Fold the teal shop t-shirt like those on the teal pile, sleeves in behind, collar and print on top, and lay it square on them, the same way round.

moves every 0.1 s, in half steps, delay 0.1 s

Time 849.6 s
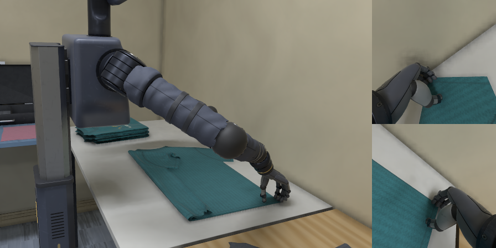C515 R583645538500600500590500543041t515519625i521575625m504575625r488575621l472578609e528567460 L558645662501600500409501458042t515482624i521425625m504425625r487425622l472423609e463567641

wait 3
Rm500502500
Rt501499499 Lm500499500
hold
Lm501499500
Rm500501501 Lt500500501i500500501
Rr500498500l500497500
R500506500500500500500t500505500i500497500m500499500r500495500l500495500 Lr500502500l500502500
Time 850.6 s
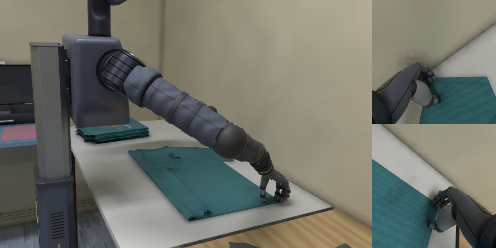C515 R583645538500600500590500543042t515518624i521575625m504575625r488575621l472578609e528567460 L558645662501600500409501458042t515482625i521425626m504425625r487425622l472423609e463567641

R500508500t501513498i500494499m500497499 Lt500493499i500504499m500503500r500507500l500507500
Rt501520496i500490498m500495499r500497500l500497500 Lt501488498i500506499m500504500l500507500
R500508500t501516497m500495500r500498500l500497500 Lt501491498
Rt500506499i500496500r500497500l500496500 Lt500496499m500502500r500503500l500503500
